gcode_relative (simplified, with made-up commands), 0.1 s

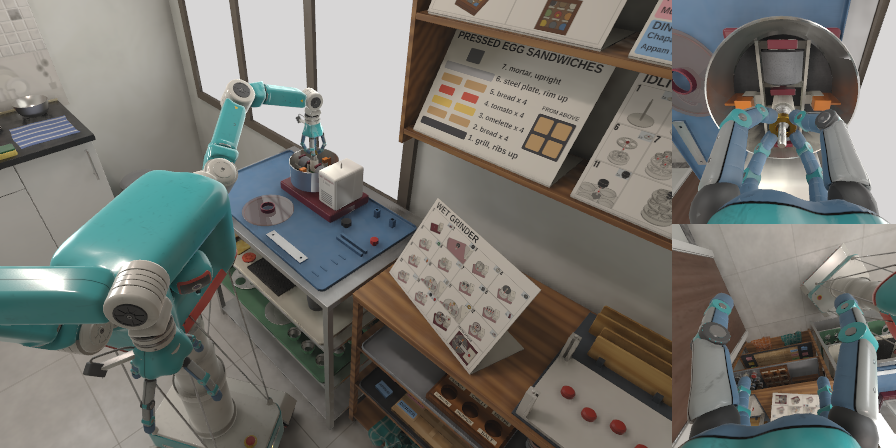R 314 -366 396, 0 0 -100, 0 100 0, 126, tips 0 -73 123, 72 0 123, 0 72 123, -72 0 123. L 177 774 188, 1 -1 -100, -21 98 -1, 23, tips 0 17 123, 19 0 122, 0 -20 123, -18 0 123. Base. Camera 667 -666 1035, -21 75 -63, 96 27 0

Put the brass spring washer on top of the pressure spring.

T2 G91 G1 X0.0 Y0.0 Z0.0 A0.0 B0.0 C0.0 S25.1
T2 M100 (thumb) 0.0 4.7 1.0
T2 M100 (index) 4.7 0.0 1.1
T2 M100 (middle) 0.0 -5.7 1.1
T2 M100 (ring) -5.7 0.0 1.1
